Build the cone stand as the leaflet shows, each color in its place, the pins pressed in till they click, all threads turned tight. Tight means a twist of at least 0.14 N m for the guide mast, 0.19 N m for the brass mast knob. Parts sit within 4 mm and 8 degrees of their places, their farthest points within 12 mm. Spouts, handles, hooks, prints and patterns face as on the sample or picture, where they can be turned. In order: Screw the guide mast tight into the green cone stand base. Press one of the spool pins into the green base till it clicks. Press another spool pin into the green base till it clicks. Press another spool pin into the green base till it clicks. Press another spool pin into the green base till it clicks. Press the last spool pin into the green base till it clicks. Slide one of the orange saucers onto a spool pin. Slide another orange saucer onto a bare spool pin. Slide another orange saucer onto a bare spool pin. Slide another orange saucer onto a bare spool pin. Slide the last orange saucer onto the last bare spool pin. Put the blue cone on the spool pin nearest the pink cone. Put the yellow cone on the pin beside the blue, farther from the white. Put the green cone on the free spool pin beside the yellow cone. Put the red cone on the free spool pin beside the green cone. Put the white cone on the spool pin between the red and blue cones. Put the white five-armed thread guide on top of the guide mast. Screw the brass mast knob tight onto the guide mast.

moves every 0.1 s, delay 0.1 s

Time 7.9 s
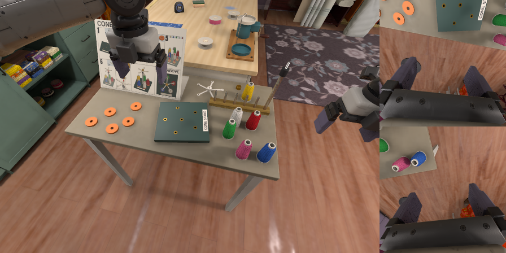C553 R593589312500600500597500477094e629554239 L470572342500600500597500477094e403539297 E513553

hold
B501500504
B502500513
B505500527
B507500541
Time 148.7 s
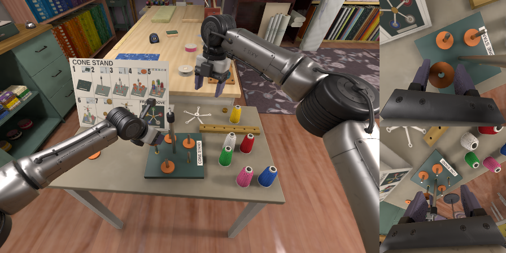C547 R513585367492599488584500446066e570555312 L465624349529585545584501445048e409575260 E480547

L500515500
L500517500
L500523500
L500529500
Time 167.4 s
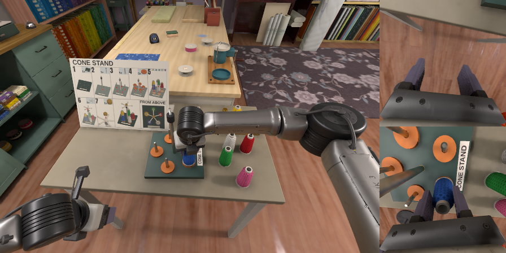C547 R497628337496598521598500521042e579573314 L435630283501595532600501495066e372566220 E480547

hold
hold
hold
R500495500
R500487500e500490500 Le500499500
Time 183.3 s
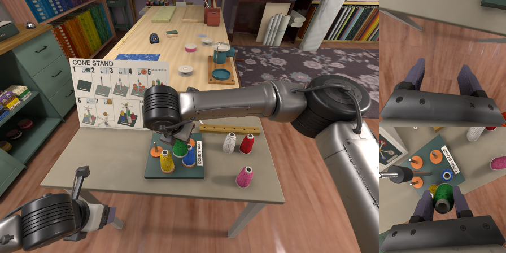C547 R488603334517591537592499460039e565559315 L434634286501595532600501494066e370570224 E480547

R458509529501508500500
R460515530500508500500
R467519528500507500500
R475521523501506500500
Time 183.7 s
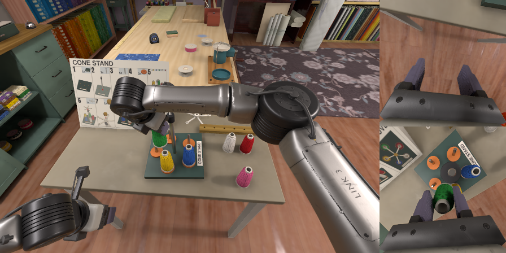C547 R471607345521592534586499450039e544562314 L434634286501595532600501494066e370570224 E480547

R485520518501504501500
R492515512501502501500
R497510508501501500500
hold
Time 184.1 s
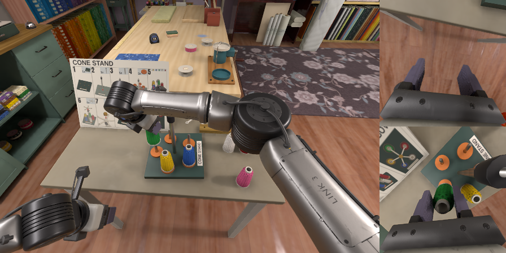C547 R465614351522592534584500445039e533567311 L434634286501595532600501494066e370570224 E480547

hold
hold
R500505500
R500510500
R500514499499500500500
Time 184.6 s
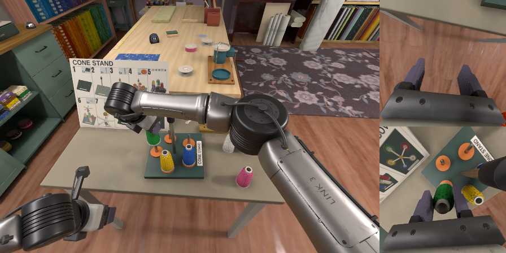C547 R465615352522591534583500445039e532568311 L434634286501595532600501494066e370570224 E480547

R500515499
R500520500
R500524500
R500526500
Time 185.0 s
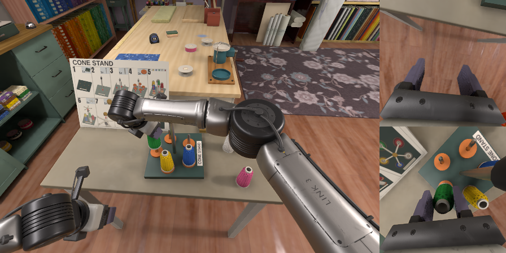C547 R465621352522592534583500445039e532572311 L434634286501595532600501494066e370570224 E480547

R500523500
R500517500
R500511500
hold
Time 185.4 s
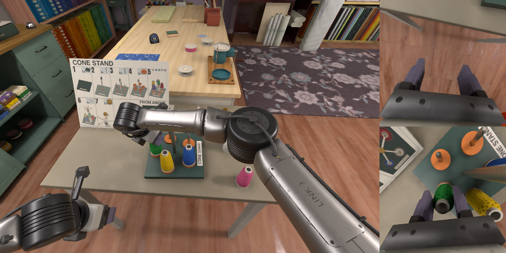C547 R465631352522592533583500445039e531577311 L434634286501595532600501494066e370570224 E480547

hold
R500500500
hold
R500500500500500500517
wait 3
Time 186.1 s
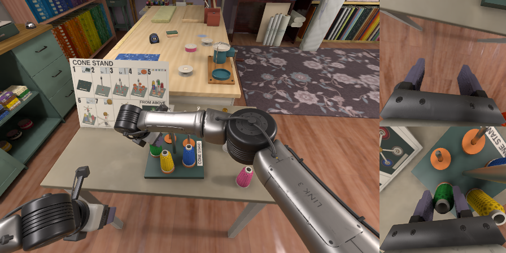C547 R465632352522592534583500445039e531578311 L434634286501595532600501494066e370570224 E480547

hold
hold
R500499500
R500492500
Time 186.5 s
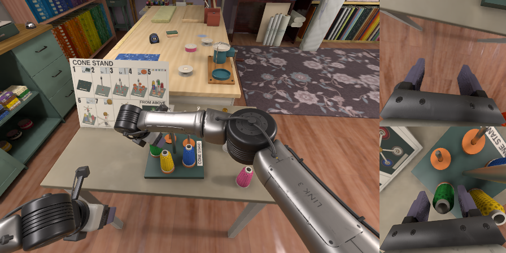C547 R465632352522592534583500445056e531578311 L434634286501595532600501494066e370570224 E480547

R501483499
R505475495
R512473488
R524477478
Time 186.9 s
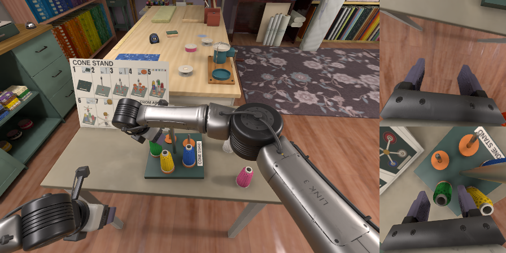C547 R466625350522592534583500445056e533574312 L434634286501595532600501494066e370570224 E480547

R534483469500501500500
R542489466498502501500
R546492469496503503500
R551495478492506505500
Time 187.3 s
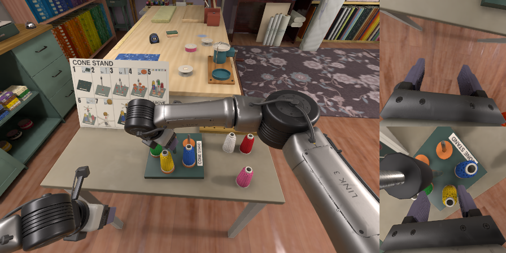C547 R480618338521592532583501444056e549568315 L434634286501595532600501494066e370570224 E480547

R554497487488509508500
R555499498486511510500
R554501507487511510500
R552504515488510511500
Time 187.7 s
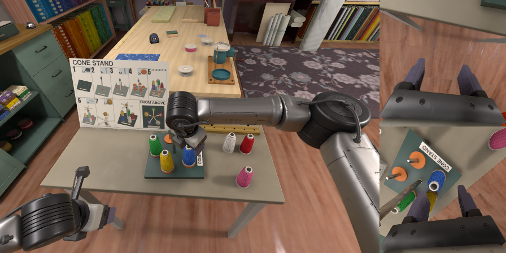C547 R502617334513598516575501434056e574570316 L434634286501595532600501494066e370570224 E480547

R550504519488510511500
R549505521488510512500e547509485
R549506522489510512500
R549508522490510512500
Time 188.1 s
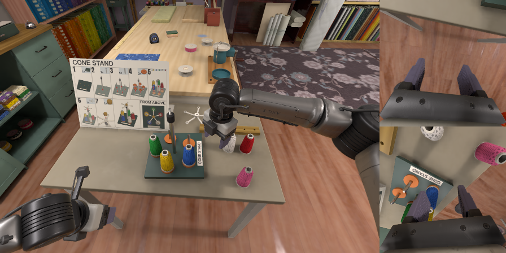C547 R523618342497600498565500424056e596574311 L434634286501595532600501494066e370570224 E480547

R548509521491510513500
R547512521491510513500
R546514519492510513500
R540514516493509511500
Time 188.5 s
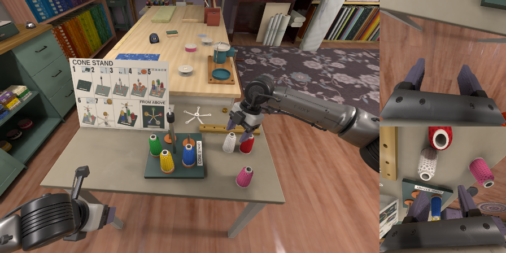C547 R543619348478596486554500416056e613575301 L435630283501595532600501495066e372566220 E480547

R532511513495507509500
R522508510497505507500
R515505507498503505500
R507503503
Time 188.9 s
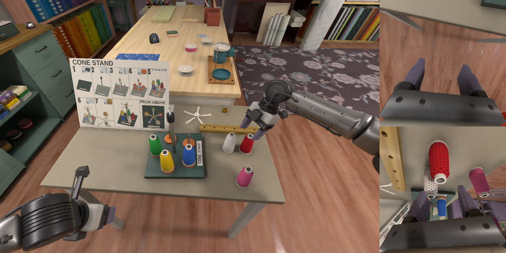C547 R555623353464592482546500411056e620579296 L435630283501595532600501495066e372566220 E480547

hold
hold
hold
R500507500
R500516500
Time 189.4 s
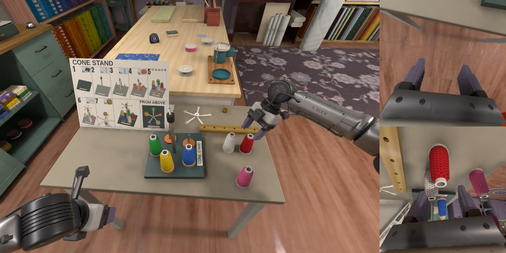C547 R556623354463591482545500411056e621580296 L435630283501595532600501495066e372566220 E480547

R500524500e499504500
R500526500
R500520501
R499514500
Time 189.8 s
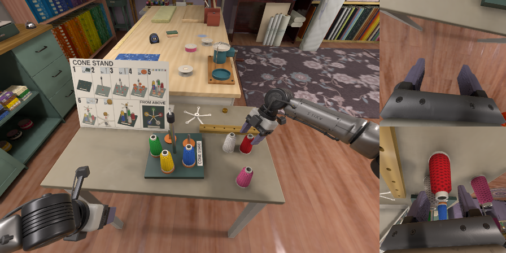C547 R556636357463591482545500410056e619586298 L434634286501595532600501494066e370570224 E480547

R499507500
R500502500
hold
R500499500500501500479
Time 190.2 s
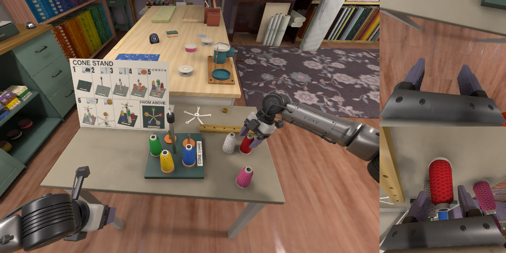C547 R556640357463591482545500410056e619587298 L434634286501595532600501494066e370570224 E480547

R500500500
R500500500500500500500
hold
hold
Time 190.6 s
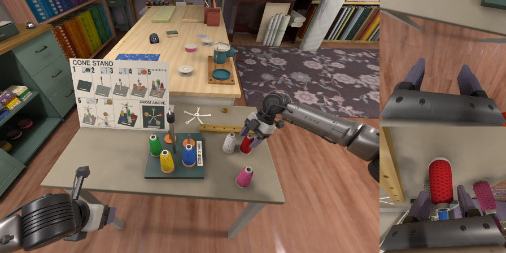C547 R556639357463591482544500410050e619587298 L434634286501595532600501494066e370570224 E480547

hold
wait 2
R500498500
R499491501
R497483505
